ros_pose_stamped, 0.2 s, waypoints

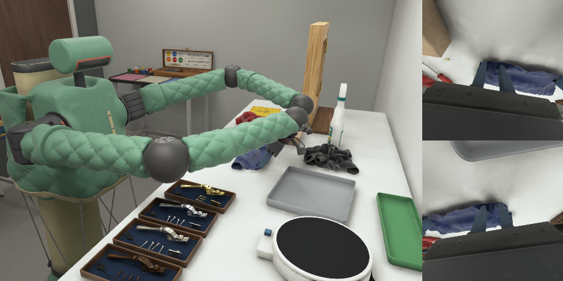R 742 201 26, -47 -3 -88, 6 -100 0, 26. L 728 380 26, -47 -2 -88, 6 -100 0, 26. Base. Camera 1042 -834 558, -41 82 -39, 89 45 0
right_pose: {position: {x: 0.7418, y: 0.2011, z: 0.0263}, orientation: {x: 0.969, y: 0.027, z: -0.244, w: 0.008}}
right_gripper: {position: 0.0257}
left_pose: {position: {x: 0.7282, y: 0.3801, z: 0.0261}, orientation: {x: 0.969, y: 0.029, z: -0.243, w: 0.005}}
left_gripper: {position: 0.0264}
base: {forward: 0.0000, left: 0.0000, turn_left: 0.000}

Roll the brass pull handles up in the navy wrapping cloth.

right_pose: {position: {x: 0.7410, y: 0.2013, z: 0.0259}, orientation: {x: 0.970, y: 0.027, z: -0.243, w: 0.007}}
left_pose: {position: {x: 0.7281, y: 0.3800, z: 0.0261}, orientation: {x: 0.970, y: 0.028, z: -0.243, w: 0.004}}
